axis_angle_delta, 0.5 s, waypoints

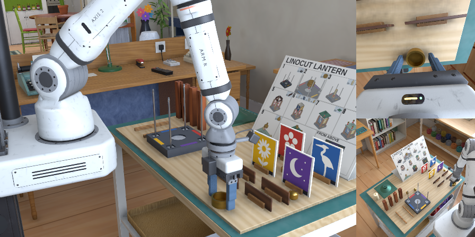R 382 -272 848, 0 0 -100, 10 -99 0, 69. Base. Camera -30 -1060 1368, 34 88 -33, 93 -37 -3

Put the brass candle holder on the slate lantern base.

position: 0.0 0.0 0.0; gripper: 3.9
